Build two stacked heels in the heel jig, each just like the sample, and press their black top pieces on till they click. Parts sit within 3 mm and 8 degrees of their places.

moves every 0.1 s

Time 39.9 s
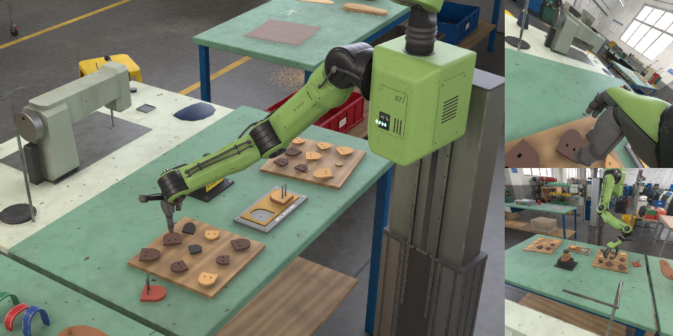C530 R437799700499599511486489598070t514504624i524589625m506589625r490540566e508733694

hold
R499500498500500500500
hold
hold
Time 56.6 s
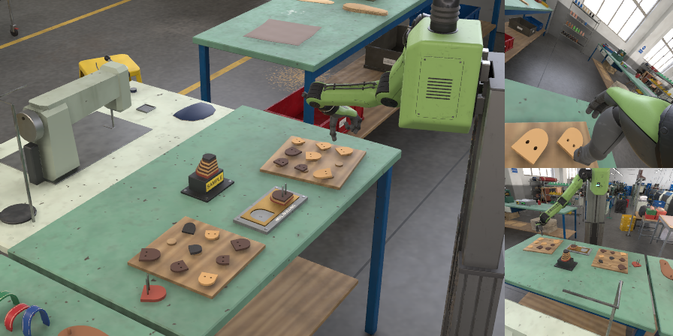C530 R576799832511599506587488549067t515506624i524588625m507587625r490540566e602731770

hold
hold
hold
R503520502498501502500
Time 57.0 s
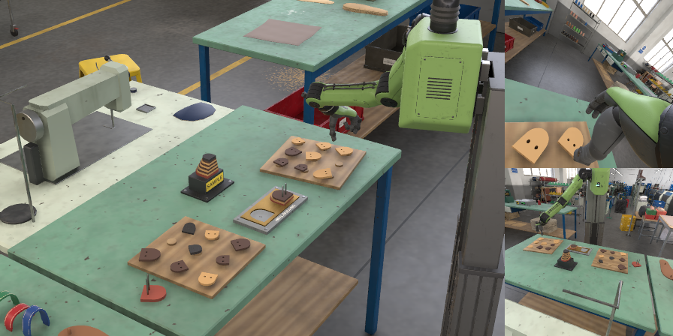C530 R575800832510599506587488549067t515506624i524588625m507587625r490540566e602731770

R506539504496502504500
R505539502496501505500
R501529500497500505500
R500515500
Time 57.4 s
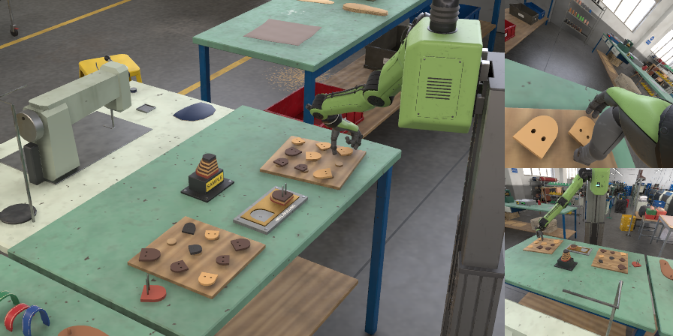C530 R577815833503600500588497548067t515506624i524588625m507587625r490540566e593730769

hold
R501500500
hold
Rt500504500i500496500m500496500
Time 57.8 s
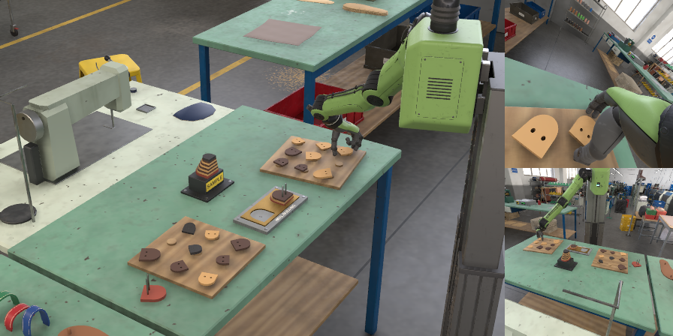C530 R577815833503600500588497548067t515506624i524588625m507587625r490540566e592730769

Rt500505500i500495500m500495500
R500500500t500505500i500495500m500495500
Rt500505500i500495500m500495500
Rt500504500i500495500m500495500
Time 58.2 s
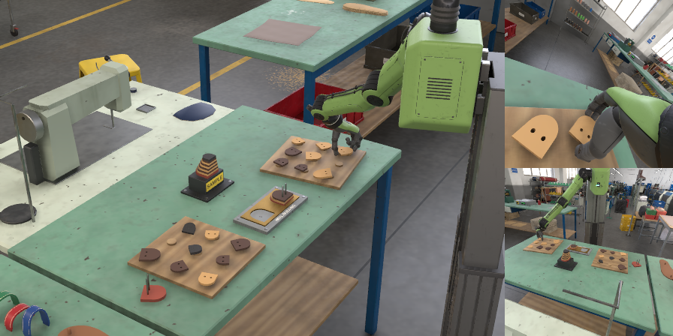C530 R577815833503600500588497548054t515512624i524581625m507580625r490540566e592730769

Rt500504500i500495500m500495500
Rt500504500i500495500m500495500
Rt500499500i500495500m500501500
Rt500507500i499498500m500497500
Rt501520497i499493499m500492498r500501498
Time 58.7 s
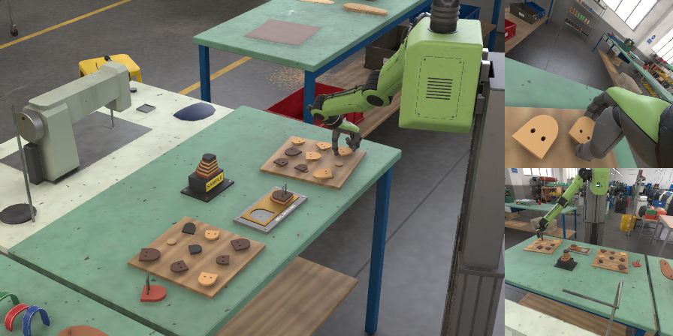C530 R577815833503600500588497548050t515513625i524577626m507578625r490540566e592730769

Rt502532493i498488497m499486496r500500497
Rt502532492i498485497m499485495r500500497
Rt502532492i498482497m499482495r500500497
Rr500500497
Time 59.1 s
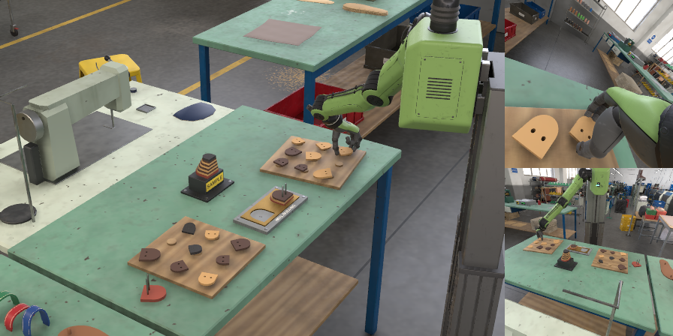C530 R577815833503600500588497548047t515515624i524576625m505577625r490541562e592730769

Rr500500497
Ri498484496r500501497
hold
Rt502533491m501484495r500501498
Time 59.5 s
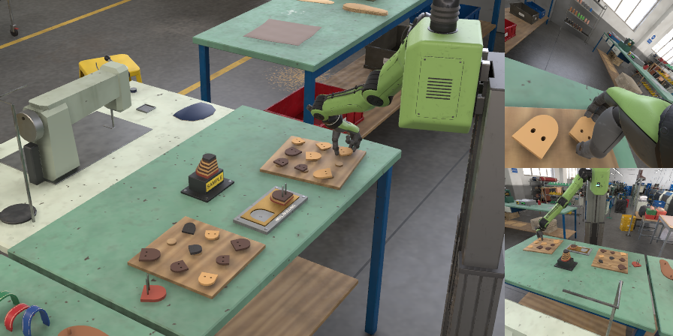C530 R577815833503600500588497548047t515515625i524576625m505576625r490541558e592730769

hold
Rr500501498
hold
hold
R500499500
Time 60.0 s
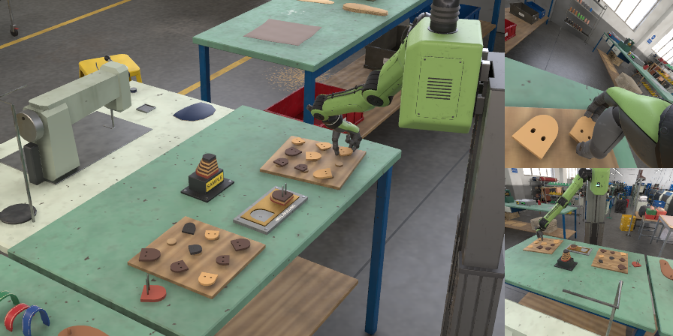C530 R577815833503600500588497548047t515515624i524576625m506577625r490543556e592730769

R499494500501500499500
R498487500501499498500
R491473497500495496500
R482461494499488495500
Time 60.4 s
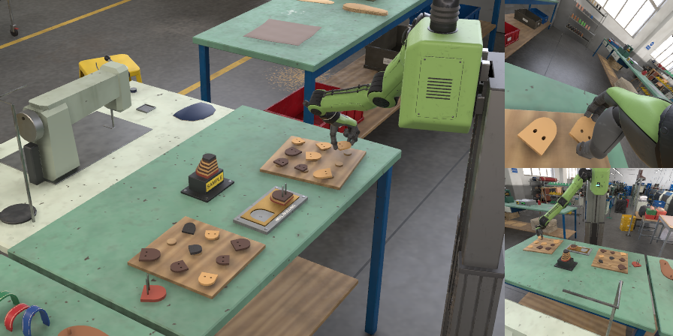C530 R574807832507600501585493553047t515515624i524576625m506577625r490543556e596731769

R469463490497479498500
R458474487495472502500
R454486482494469504500
R453494478493469504500
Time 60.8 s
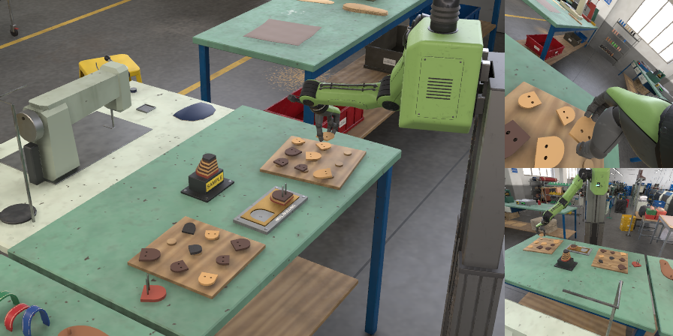C530 R557797825505600497556500583047t515515624i524576625m506577625r490543556e603733768

R454498474493469504500
R455499470494469504500
R458501464495468504500
R461501460496468504500
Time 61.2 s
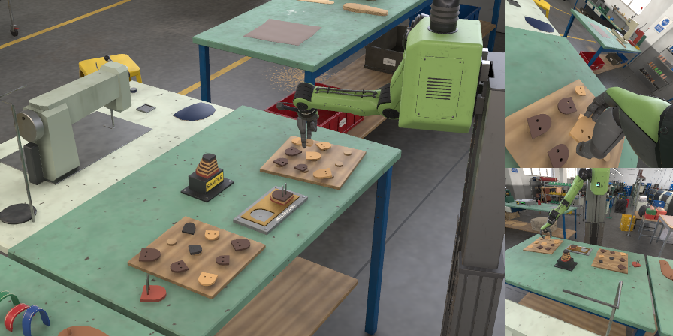C530 R539796812504599491512509599047t515515624i524576625m506577625r490543556e602737763

R464501457497469504500
R467501454498469504500
R471501451499468504500
R474501448500468503500
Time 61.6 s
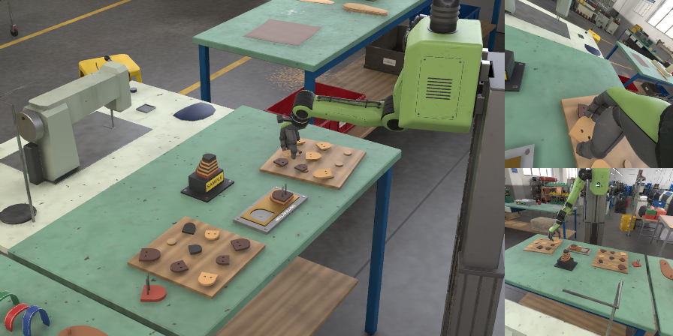C530 R525796792503599490465510593047t515515624i524576625m506577625r490543556e604743754

R479501446501468503500
R484501445502468504500
R490502444504468504500
R495503445505469503500
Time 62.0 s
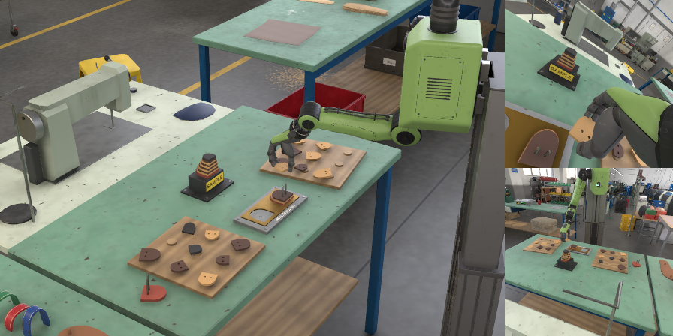C530 R520797769502600497425504566047t515515624i524576625m506577625r490543556e609749743

R499504451505473503500
R500504460505478503500
R500506477503487502500
R500507491
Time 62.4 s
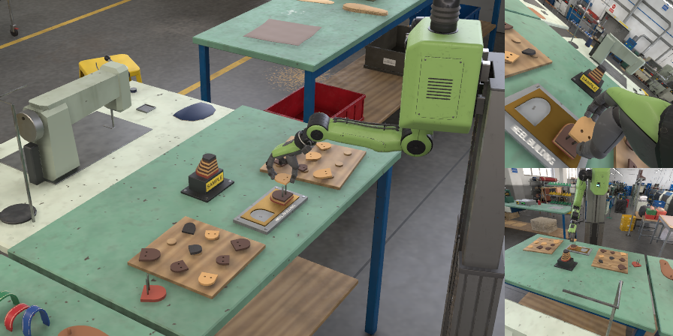C530 R520799756499600504410497544047t515515624i524576625m506577625r490543556e615752732

R500505498
hold
hold
R500500499
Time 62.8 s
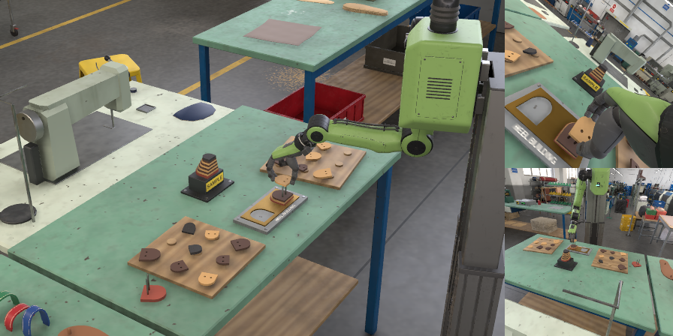C530 R520799756499600503411498545047t515515624i524576625m506577625r490543556e615752732

hold
hold
R497502500501498501500t504533491i498484497r500501500
R496503499502497502500
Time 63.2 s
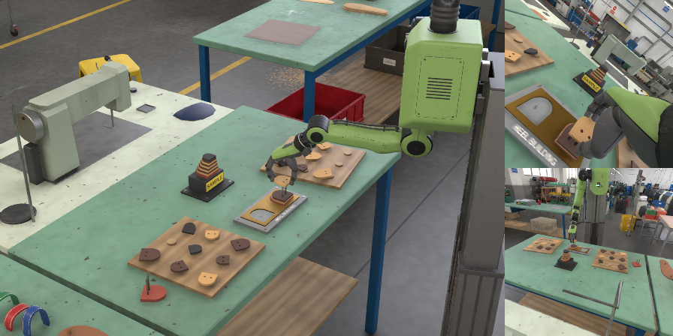C530 R519800756498600504410496543047t515515624i524576625m506577625r490543556e615752731

hold
R499500499
hold
hold
R500501500501499499500
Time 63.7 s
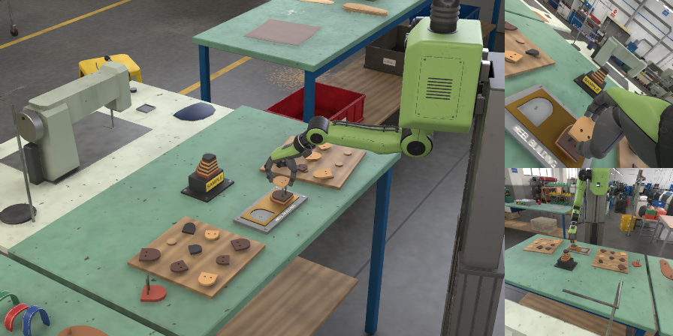C530 R518800756497600504409495542047t516515624i524576625m506577625r490543556e615752731

R501502500501498499500t501533492
R501503500501499499500
R501504500
R500504500
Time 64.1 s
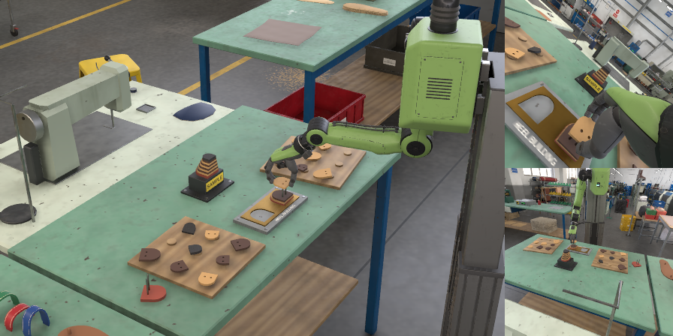C530 R519802756498600505409496540047t515515624i524576625m506577625r490543556e614752731

R500503500500500500500
hold
hold
R500509500
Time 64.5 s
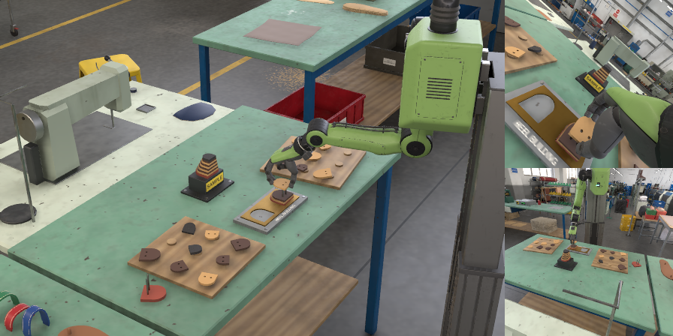C530 R519802756498600505409496540047t515515624i524576625m506577625r490543556e614752731

R500517500499500500500
R500519500499500501500
R500517500
R500511500
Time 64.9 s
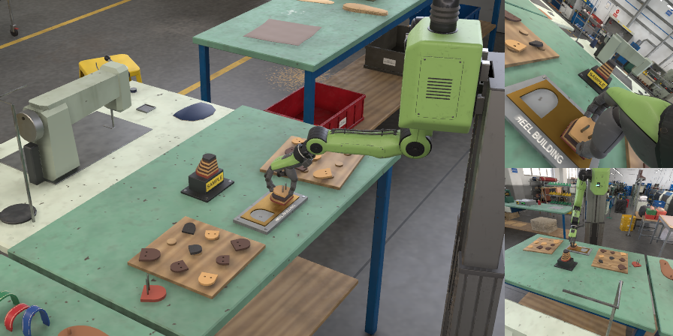C530 R519810756497600504409496540047t515515624i524576625m506577625r490543556e614752730

hold
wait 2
Rt501517497i499492499m500492498
R500499500t501500500i500499500m500499500
Rt500499500i500501500m500501500
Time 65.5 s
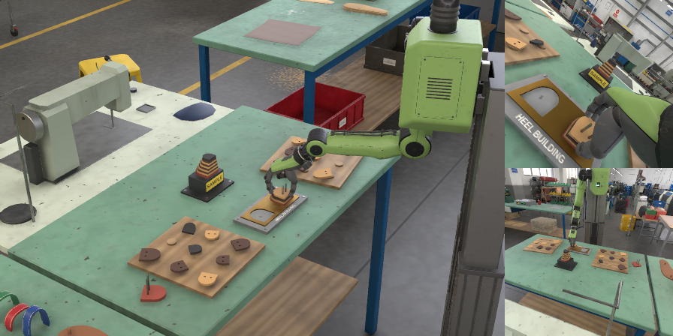C530 R518811756497600504409496540048t515513624i524576625m506577625r490543556e613752730

Rt500498500i500503500m500503500
Rt500498500i500504500m500504500
Rt500493500i500508500m500508500r500499502
Rt500495500i500506500m500506500r500499505
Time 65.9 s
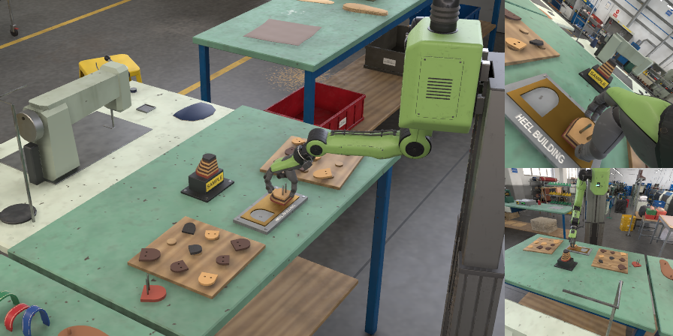C530 R518811756497600504409496540057t515509624i524581626m506582625r490543556e613752730

Rt500498500m500503500r500499505
Rr500499505
Rt500501500r500499504
Rt500501500r500498504
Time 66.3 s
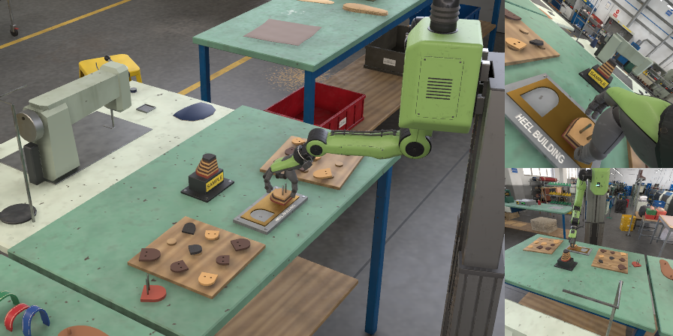C530 R518811756497600504409496540063t515507624i524585625m506585625r490541563e613752730

hold
Rr500499502
hold
R500496499
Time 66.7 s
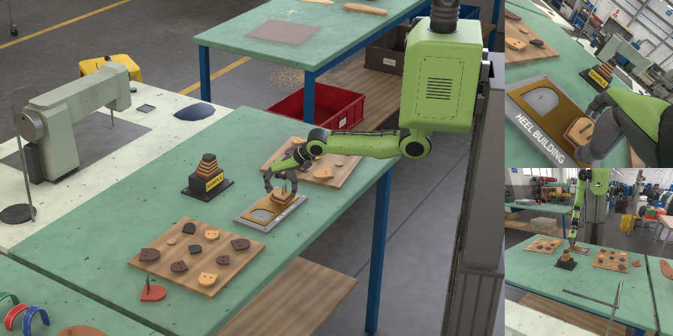C530 R518810756497600504409496540062t515508624i524585625m506585625r490540566e613752730

R500490499
R504478503501502500500
R510462509501504500500
R522461519502507500500
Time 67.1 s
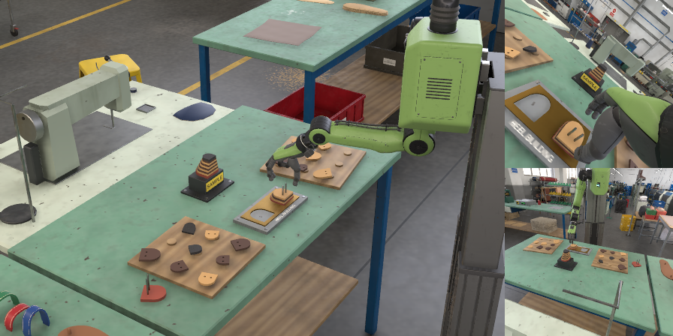C530 R521798758497600506410495544062t515508624i524585625m506585625r490540566e617752732

R536475533502511500500
R546488541502513501500
R551495541501513501500
R553498537501513500500
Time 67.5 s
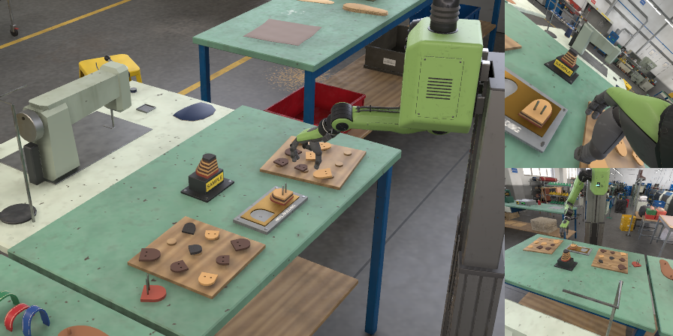C530 R542794775497600509420493560062t515508624i524585625m506585625r490540566e634743749

R555500532500512499500
R548500525499510499500
R535498517499508499500
R520498509
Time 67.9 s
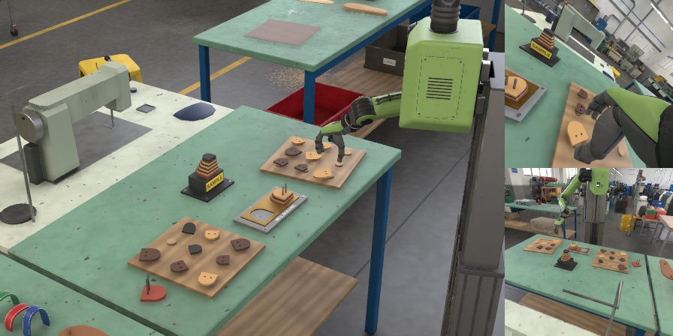C530 R560793784500600508429494570062t515508624i524585625m506585625r490540566e649727764

R508499503
R502500500500501500500
hold
hold
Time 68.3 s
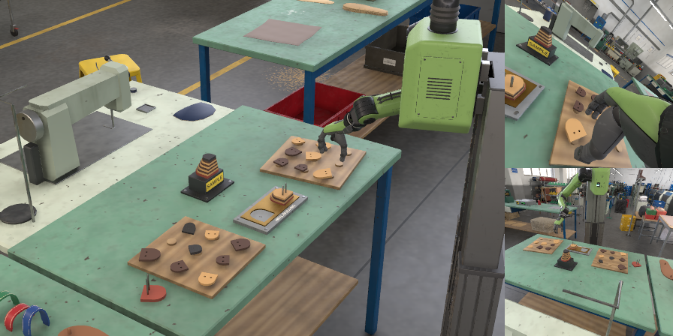C530 R561793785500600507430495571062t515508624i524585625m506585625r490540566e650724766

B501500503
B506500514
B512500530
R496501499 B518501545
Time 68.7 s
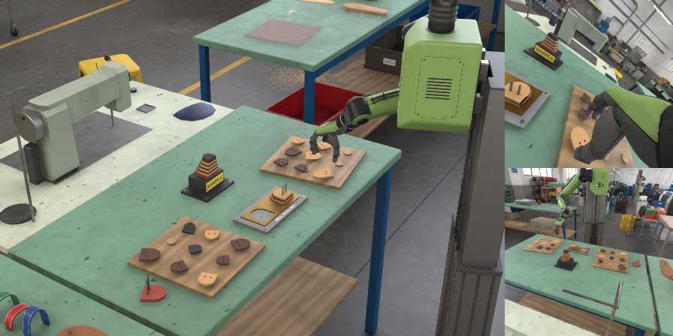C530 R552793782499600507426494567062t515508624i524585625m506585625r490540566e644724768

B523501557
B527502565
R499500499 B529502570
B529502570
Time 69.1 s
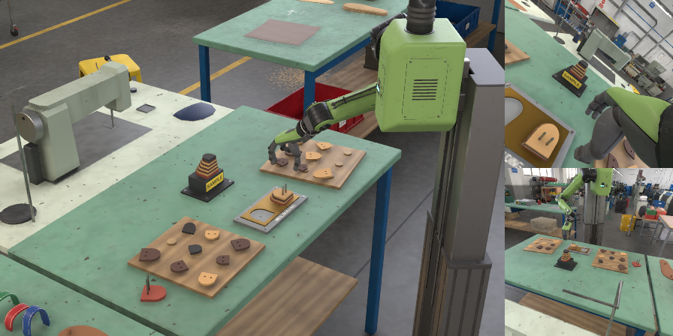C530 R517793767498600507414495550062t515508624i524585625m506585625r490540566e613725771

B527502567
R501499499500499500500 B524501561
B521501551
R502500501500500500500 B516501538
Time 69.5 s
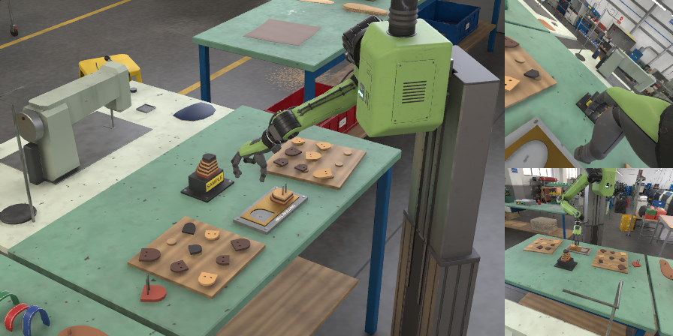C530 R492793749497600506406495534062t515508624i524585625m506585625r490540566e584725770

B509500524
R502499501
hold
hold
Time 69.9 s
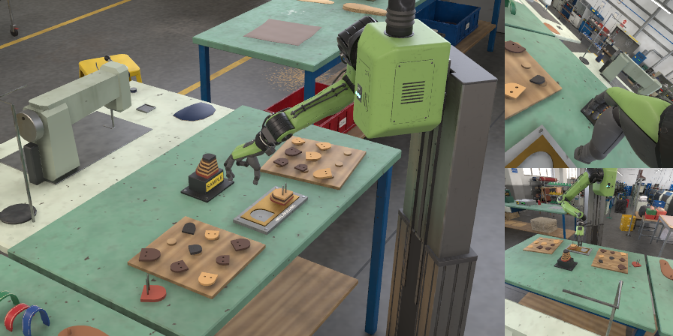C530 R489793746497600506405495532062t515508624i524585625m506585625r490540566e577724769

hold
hold
hold
R500500500
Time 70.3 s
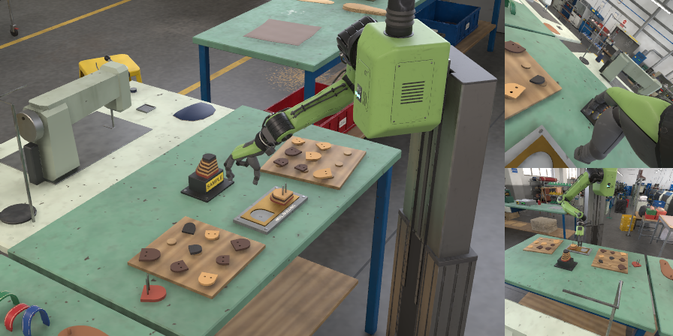C530 R489793746497600506405495532062t515508624i524585625m506585625r490540566e577724769

hold
hold
hold
R499490501500500501500
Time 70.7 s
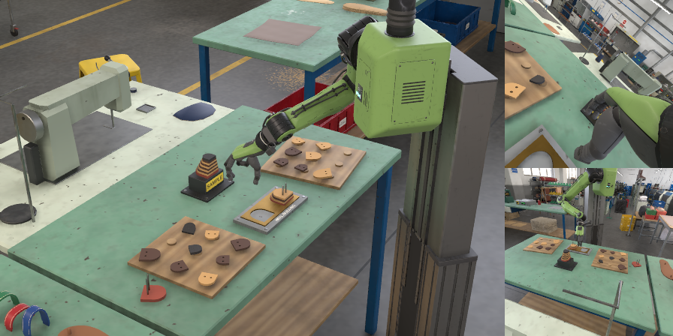C530 R489793746496600506405494532062t515508624i524585625m506585625r490540566e577724769

R497478503500500503500
R485466507498498507500
R471462512494497511500
R460471521490496511500
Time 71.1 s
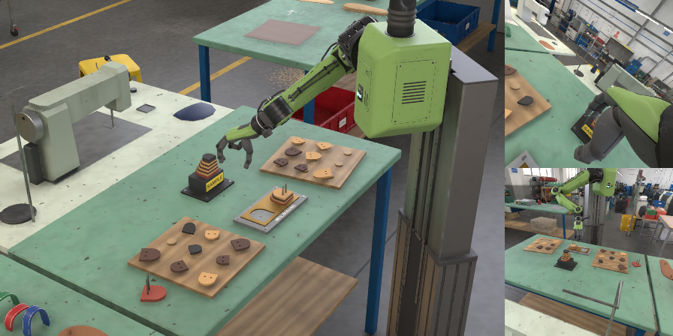C530 R480778750484599500406485530062t515508624i524585625m506585625r490540566e569708781

R454484532489495509500
R459493544490496506500
R470498554491498503500
R482500560493500501500
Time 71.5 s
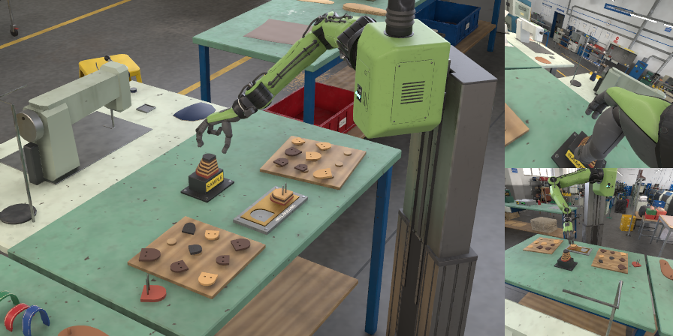C530 R464776770477596485406482528062t515508624i524585625m506585625r490540566e555690787

R493500562495501499500
R503500562496502497500
R511500561496503495500
R519500559497504494500
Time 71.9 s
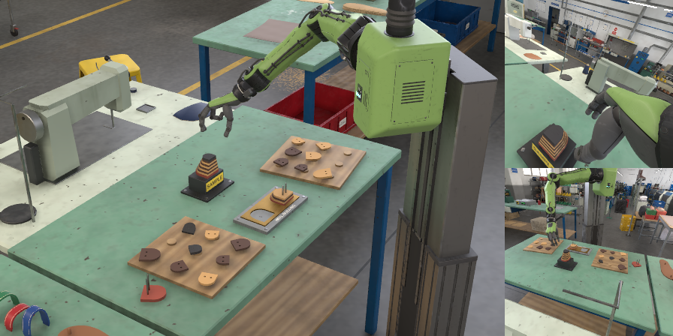C530 R467776796482596479406489532062t515508624i524585625m506585625r490540566e551684787

R526499556497505493500
R534500552496506492500
R540500548495506492500
R545500542494507491500
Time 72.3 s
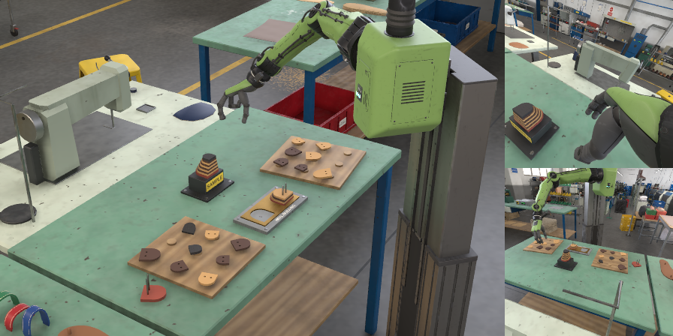C530 R483776818491596473408502540062t515508624i524585625m506585625r490540566e552682788

R549501536494508491500
R553504530494508491500
R557508524494509491500
R558514516495510492500
